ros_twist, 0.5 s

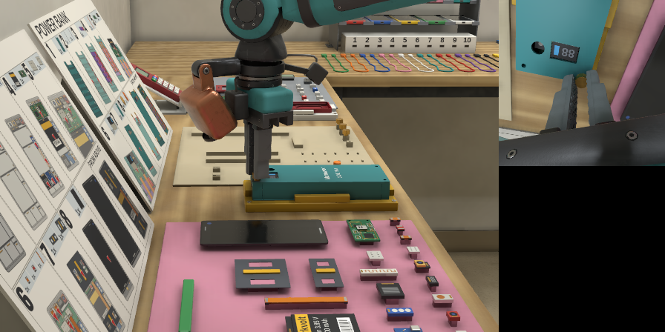R 782 -152 881, 0 0 -100, -63 77 0, 12. Camera 606 818 1208, 18 -93 -31, -98 -19 1

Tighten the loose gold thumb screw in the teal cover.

twist: {linear: {x: 0.000, y: 0.000, z: 0.000}, angular: {x: 0.00, y: 0.00, z: -2.05}}
gripper: {position: 0.000}
